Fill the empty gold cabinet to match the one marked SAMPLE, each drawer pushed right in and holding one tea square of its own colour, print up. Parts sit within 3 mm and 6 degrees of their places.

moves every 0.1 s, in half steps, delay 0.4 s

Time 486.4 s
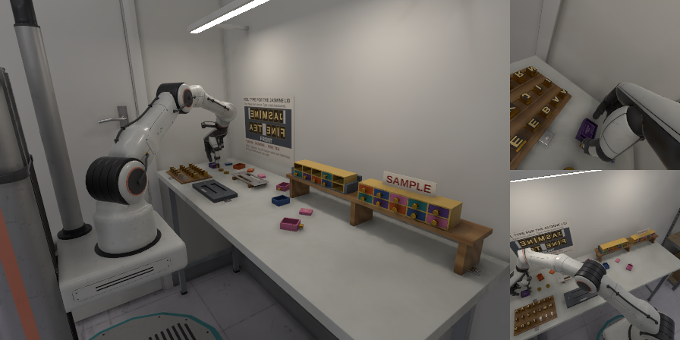C516 R443594620500600500446500584030t521530677i522603678m509562602r486556590l470554581e432509499

hold
hold
hold
R500488498500510502500
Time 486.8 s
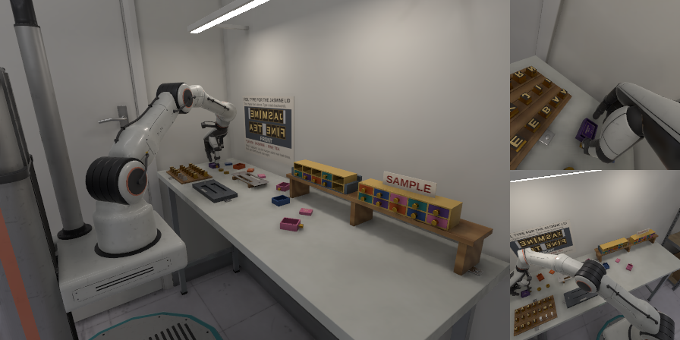C516 R443594620500600500446500584030t521530676i522603678m509561605r486556592l470555583e433509499

R501478496499524504500
R504480491498544508500
R507490489495562513500
R507496489497568514500
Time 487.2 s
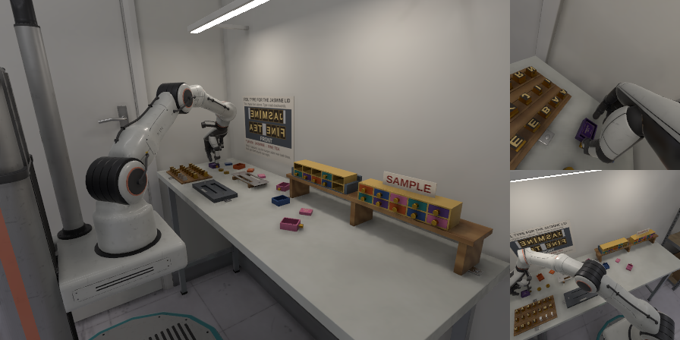C516 R443593620500600500446500584030t521530676i522603678m509561605r486557594l470555584e433509499

R507498487499566512500
R507498487501562513500
R507498487502556511500
R505500489502552509500
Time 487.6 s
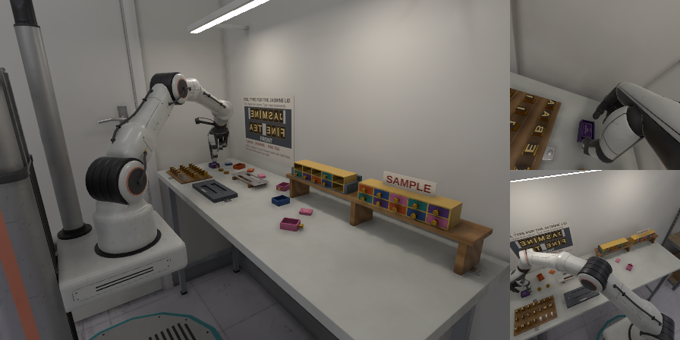C516 R444591619491600498481500598030t521530676i522603678m509561605r486557594l470555584e430501494

R503498488505548507500
R502500490505542507500
R502498490503540505500
R502500490503538505500
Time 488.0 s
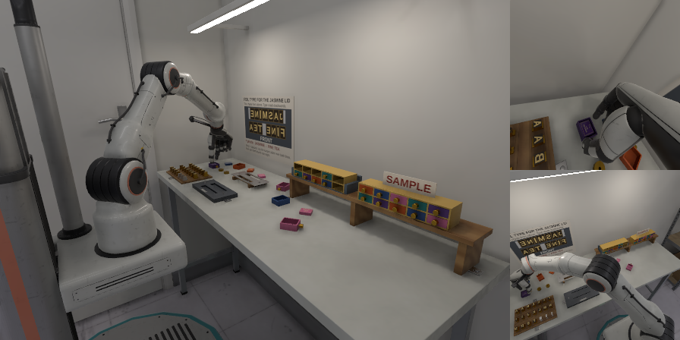C516 R445591617481598505527500596030t521530676i522603678m509561605r486557594l470555584e426493487

R502498490505536505500
R502502490503536503500
R500502490503534503500
R502508492505532503500
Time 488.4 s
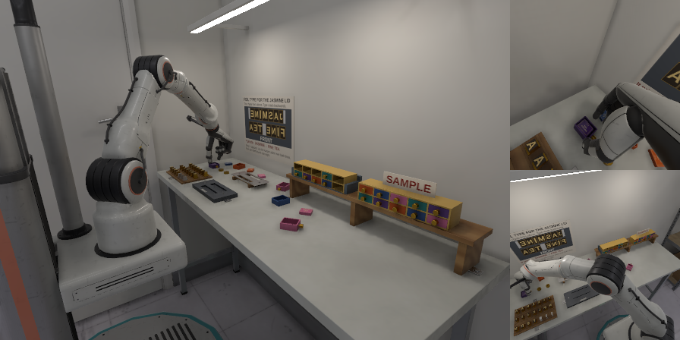C516 R445591616478596515557500582030t521530676i522603678m509561605r486557594l470555584e422489484

R502520492503530503500
R499528494502520500500
R501528496502508498500i500500501
R500518498t500506500i500495500
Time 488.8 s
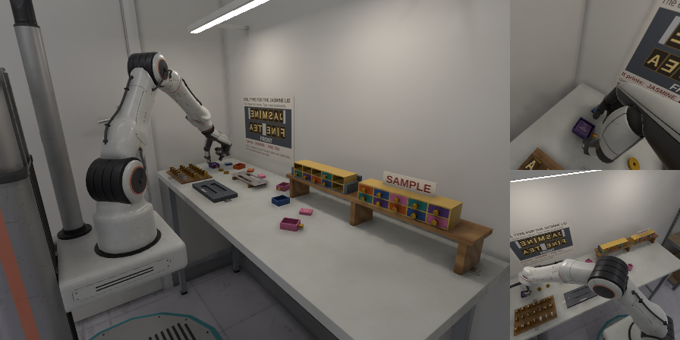C516 R446591614479595525577500564030t521530676i522603678m509561605r486557594l470555584e419487482

Rt500511500i500489500
R498500498i500487500
Rt500499500i500499500
Rt500503499i500495498m500500499r500500498l501500499
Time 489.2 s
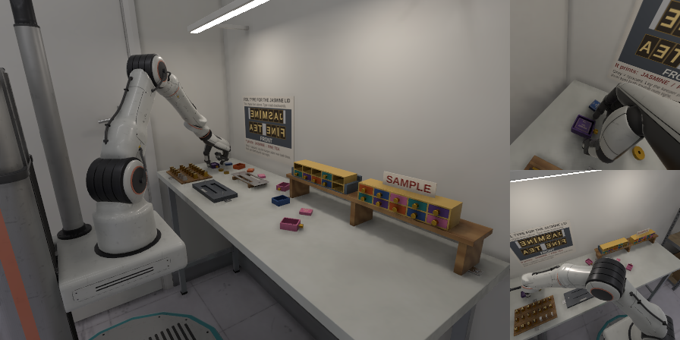C516 R446597614481594529584500555030t521530676i522603678m509561605r486557594l470555584e418488483

Rt501510497i502489496m500500496r500500496l501501496
R500498498500502500500t501516496i502485496
Rm500500495r500500496l501501496
R498496498500500500500t501516496i501485496m500500495r500500496l501501496
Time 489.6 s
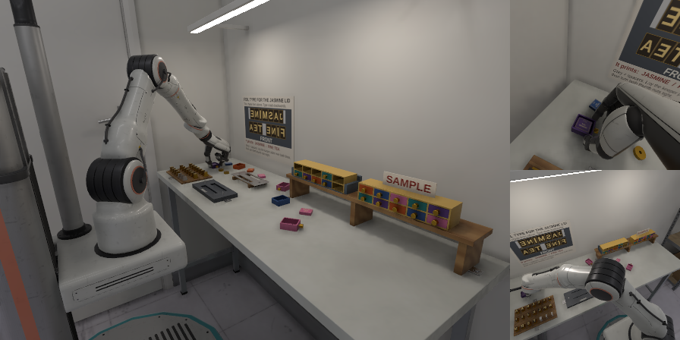C516 R446597614482594529584499555021t521536677i522596679m509561605r486557594l470555584e418488484

Rr499500496
Rt501515497m500500496r499501496l500501497
Rm500500496r500501496l500501497
hold
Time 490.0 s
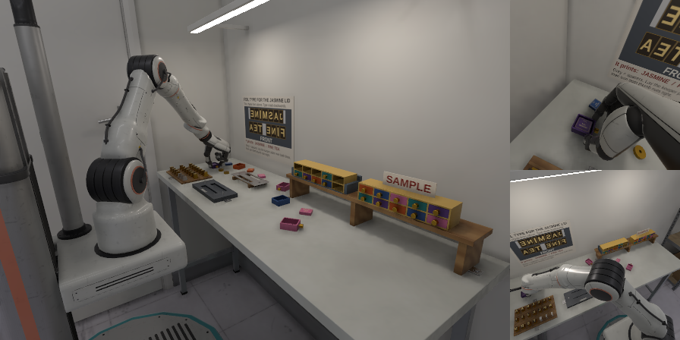C516 R446598614482594529584500554019t522538676i522594677m509562600r486557589l470556580e418488484

R500488498m500500496r500501496l500501497
R500474498
R501466496m500501497r499501497l500501498
R502468490500502500500
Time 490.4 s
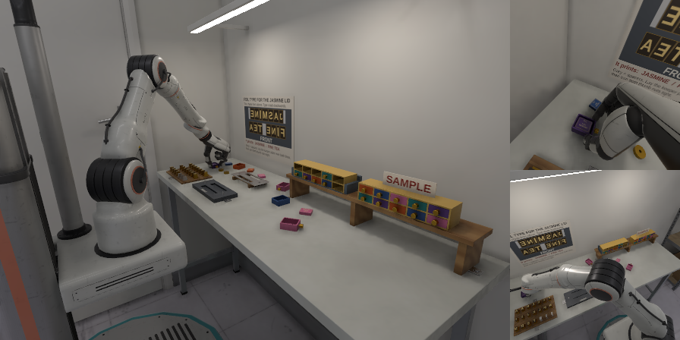C516 R446598614482594529584500554019t522538676i521594677m509562594r486558584l470558575e418488484

R513474468500508500500m500502498r499502499l500501499
R526480440500514500500
R537480410500522500500
R544476389500526500500r500502499
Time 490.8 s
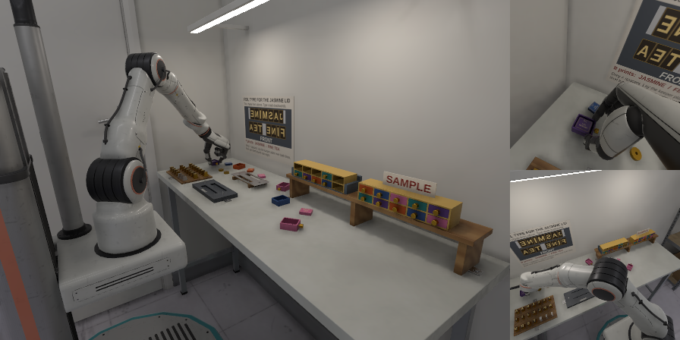C516 R446594614482594529584500554019t522538676i521594677m509562591r486558581l469559573e417487482

R544476379500528500500
R543478374498530502500
R541478374498530502500
R541478372498532500500
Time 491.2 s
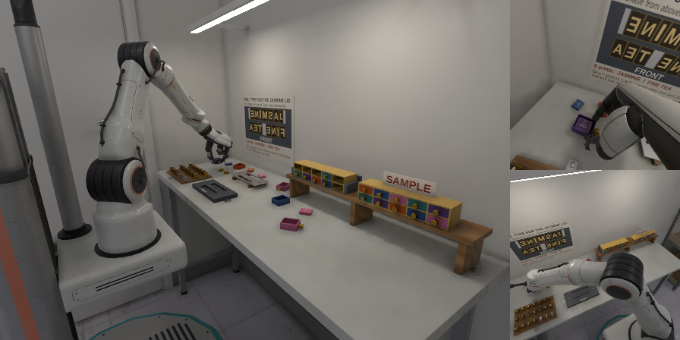C516 R453588599486594532590499543020t522538676i521594677m509564589r485560580l469560572e417480473

R543478374496532499500
R546478377496530499500
R550478378498530500500
R554478381498530502500
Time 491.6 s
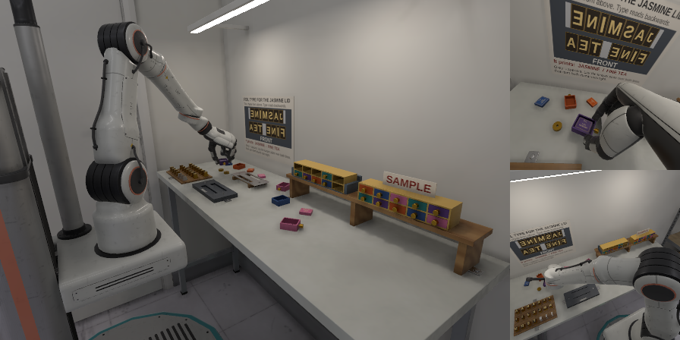C516 R462583572493593535598500522020t522538676i521594677m509564589r486561579l469560572e415472454

R557478384496530501500
R561478387496530499500
R562478387496532499500
R564478387496532499500
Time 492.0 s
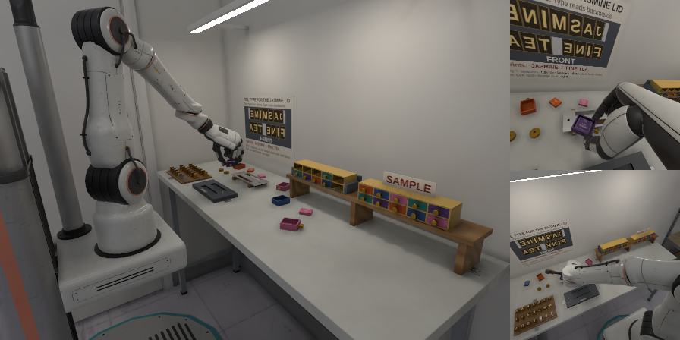C516 R473578545501593536600499499020t522538676i521594677m509564589r486561579l469560572e411468435

R564478389498532500500
R566478390498532500500
R568480390496532499500
R571484395497532497500
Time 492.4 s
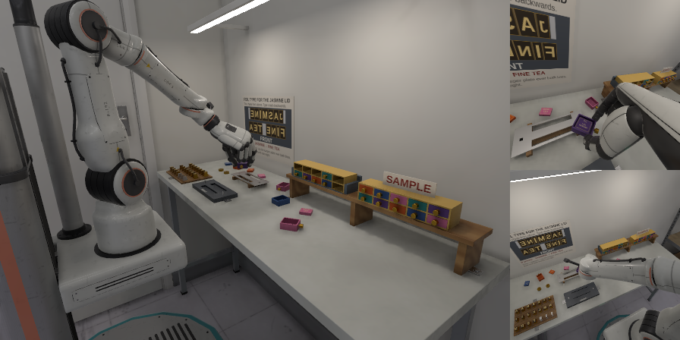C516 R486573521508593535597500476020t522538676i521594677m509564589r486561579l469560572e405468421

R577490396497532497500
R578496399497532497500
R582500402497532497500
R586498402498532498500
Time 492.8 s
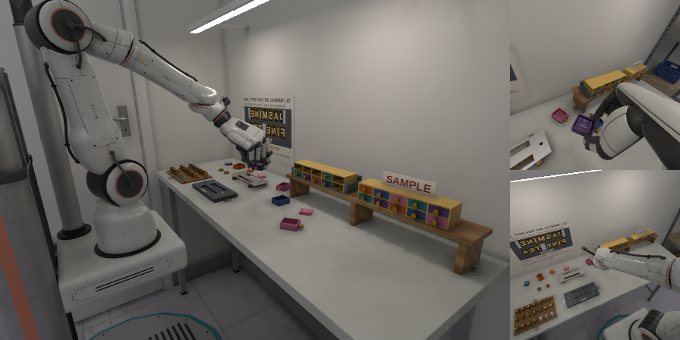C516 R501569497515594532589501455020t522538676i521594677m509564589r486561579l469560572e398469415

R586498402498532498500t500516496
R582498402497532497500
R577500403497532497500
R571500405497532497500
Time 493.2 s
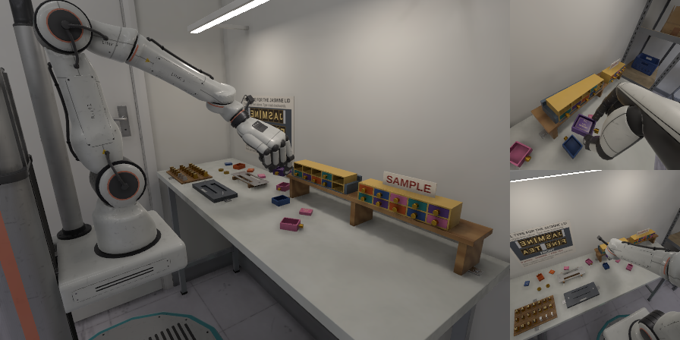C516 R517568478521594528579500439020t522538676i521594677m509564589r486561579l469560572e398469420

R556498425497526497500
R540498452497516497500
R529498480497510497500
R524500501
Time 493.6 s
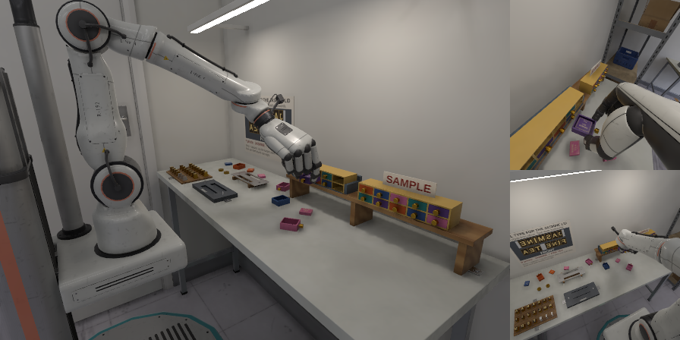C516 R537568453527594522561501421019t521538676i521594677m509564589r486561579l469560572e406468427

R517500508
hold
hold
R502498502502500498500
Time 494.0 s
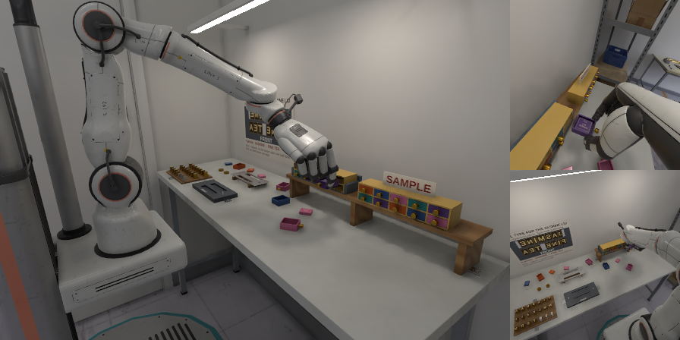C516 R545568445530594518552500415019t520538676i521594677m509564589r486561579l469560572e414468429

R507496506
R511496507502500498500
R512498509
R516500512502500500500
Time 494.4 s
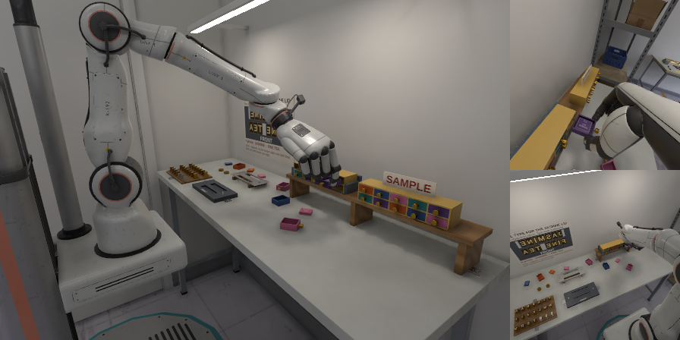C516 R547568446531594517552499414019t520538676i521594677m509564589r486561579l469560572e416468430

R520498513
R518498510
R511498507
R503498503
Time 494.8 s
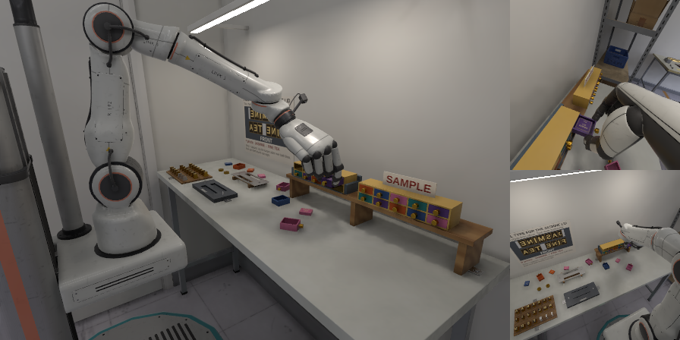C516 R550568448531593519552500414019t520538676i521594677m509564589r486561579l469560572e418468431

hold
hold
hold
hold
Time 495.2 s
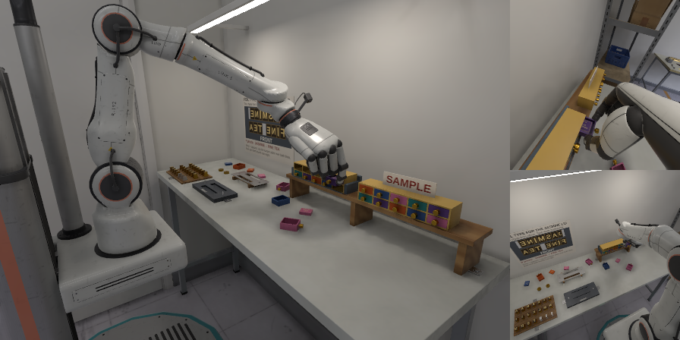C516 R553568450531593519552501414019t520538676i521594677m509564589r486561579l469560572e422469432

hold
R498498502
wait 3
R500500500t501508498i501493498
Rt500501500i500499500
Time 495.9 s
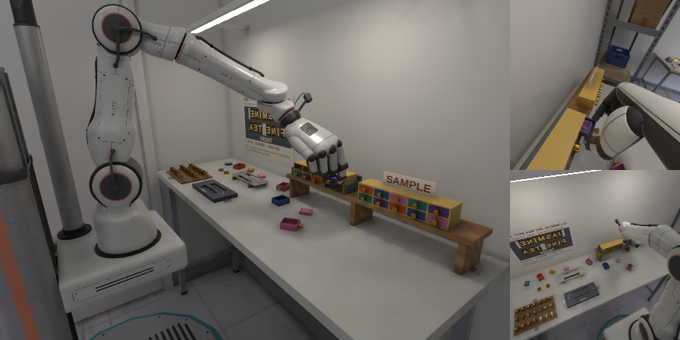C516 R553568450531593519552501414019t520538676i521594677m509564589r486561579l469560572e422469432

Rt500499500i500501500
R498498498t500498500i500501500
R497498497t500498500i500502500
R495498497t500498500i500502500
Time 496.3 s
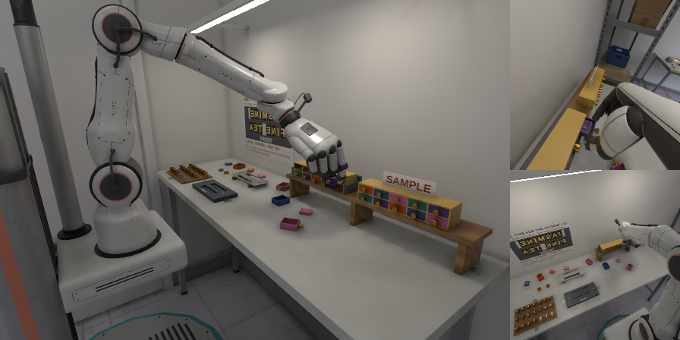C516 R553568450531593519552501414020t521538676i521595677m509564589r486561579l469560572e422469432

R489498493
R482498488t500498500m500499504r500499502l500499502
R473498484t501498500i501501500m500498509r501495505l501496504
R469500483m500497511r500499507l500498505
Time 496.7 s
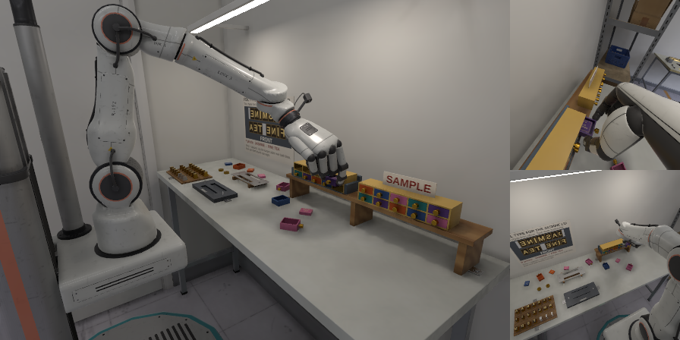C516 R553568450531593519552501414024t520535676i521597678m509564589r486561579l469560572e422469432

R478500489i500502500m500499509r500499505l501498508
R487500501m500500507r499502507l501499506
R483506519m500500503l501500504
R478508532m500501503r500500503l501500502
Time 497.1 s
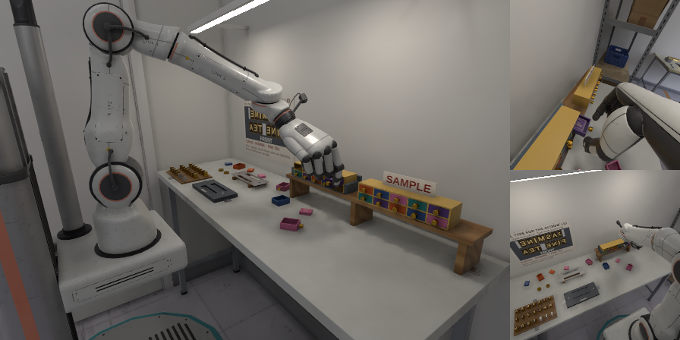C516 R549568448531593519552501415025t520534676i521599678m509563593r486559581l469558574e418468431

R482506533498500500500r500499502l500500502
R488504524r500499502
R497504514l500499502
R506500508r500499502
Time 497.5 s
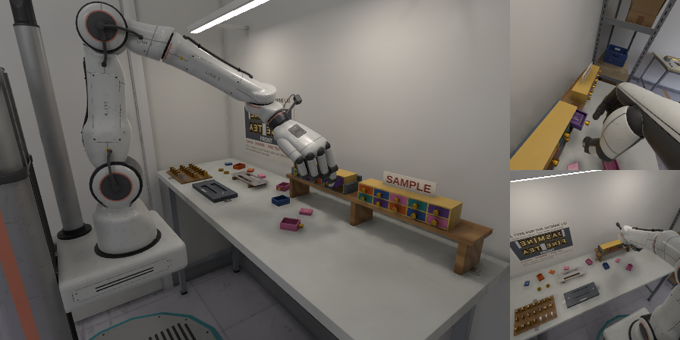C516 R544569449531593519552501414027t521533676i521601678m509561603r486559590l469556582e415468430

R516496510
R524494514i500499501l501500500
R525498516
R525498516i500499500
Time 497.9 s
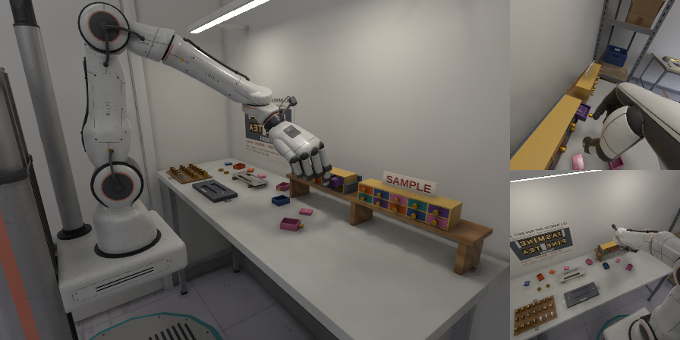C516 R543570454531593518551499414027t521533676i521602678m509562605r486558592l469555584e415468431

R518498512
R513498507
hold
hold
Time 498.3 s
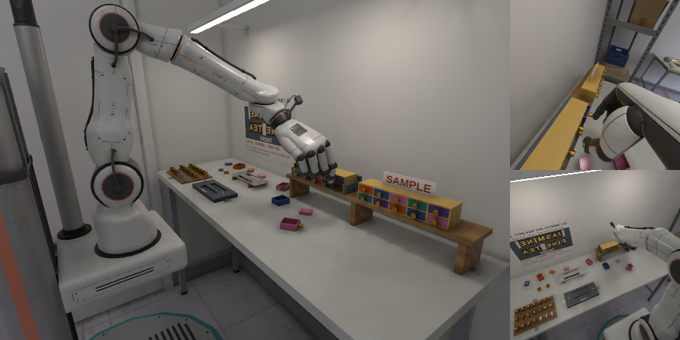C516 R548569457531593518552500414027t521533676i521601679m509562605r486557593l470555584e420468433

Ri501499500
hold
R500498500t500501500i501497500m499500501
R490498498i501498500
R476498499500494500500t501507499i502492499m500500498r500500498l500501498
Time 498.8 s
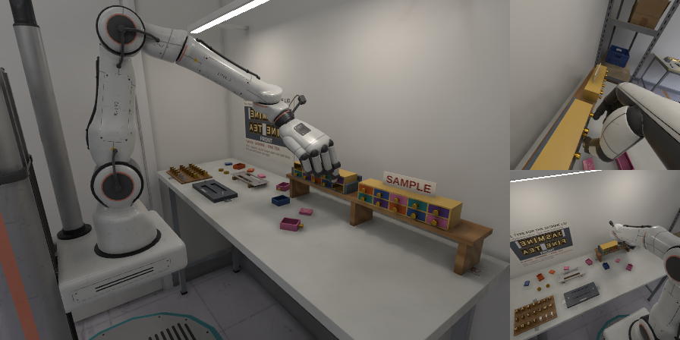C516 R550569458531593518551500414027t521533676i521601678m509562605r486557593l470555584e423469434

R459498517500484502500t501513498i502487497m500499495r500500496l501500496
R448498541497472503500t501516497i501484496r500500496l501501496
R441498571497458503500t499496501i498503501m500500503r500500502l500500502
R437500590497450505500t499491502i498509503m500500503r500500503l500500503
R430500599495446505500m500500503
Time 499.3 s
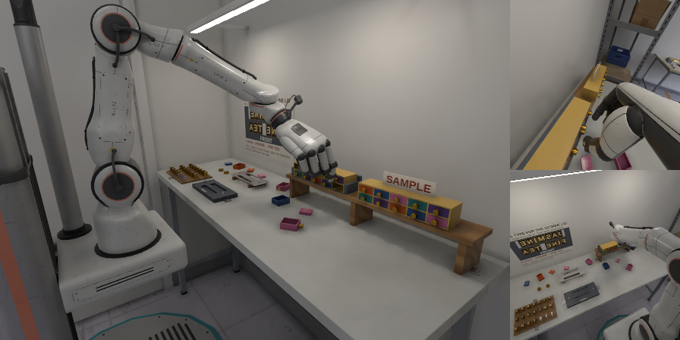C516 R546569458530593519554500416021t522537676i522596677m509562604r486557592l470556583e420468433

R428498599495446505500m500501502r500500501
R427498598495446505500r500500501l500500501
R429498597497446505500
R430500601497444505500
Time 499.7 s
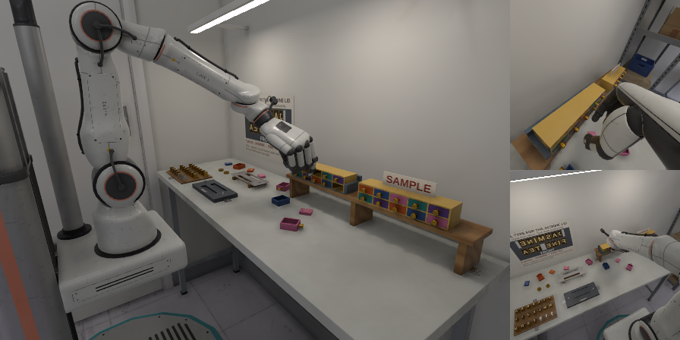C516 R533569475521595524578499437019t521538676i521596678m509561604r486557593l470556584e411468429

R434502602495444503500
R435508606495444503500
R439514607495446503500
R442516612496444501500
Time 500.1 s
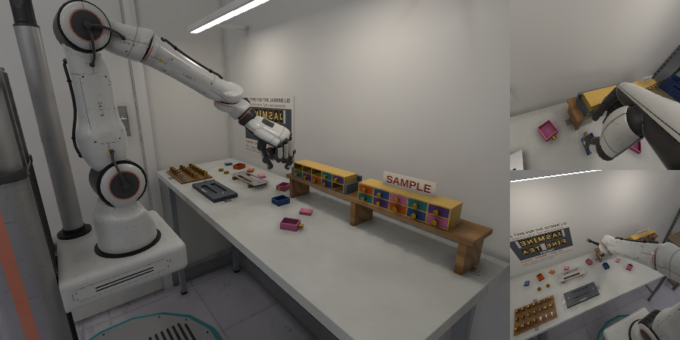C516 R516569497508597525596498473023t521536676i521598678m509562606r486557594l469556585e405468425

R446518613498444502500
R448518613498446500500
R447518615498446500500
R445518617498446500500
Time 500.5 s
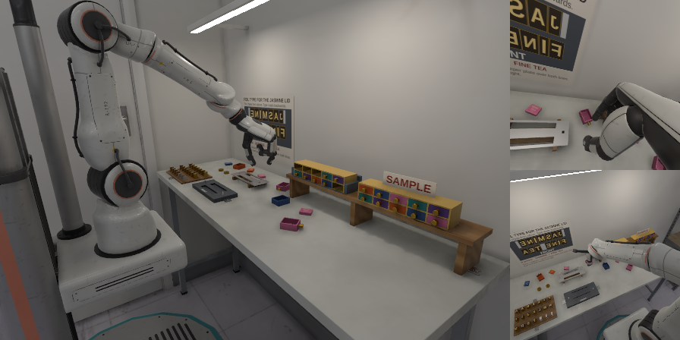C516 R502572521498598520599499515023t521536676i521598678m509562606r486557594l469556585e407468427

R449518616498446498500
R451516618499446496500
R454516621501446496500
R458516622501446496500
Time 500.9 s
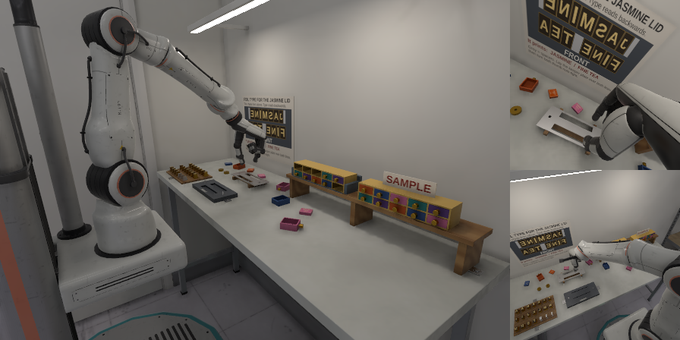C516 R490576546492599513585500553023t521536676i521598678m509562606r486557594l469556585e415468437

R462516623501446496500
R462516625503446497500
R466516622503448497500
R468516614505452497500
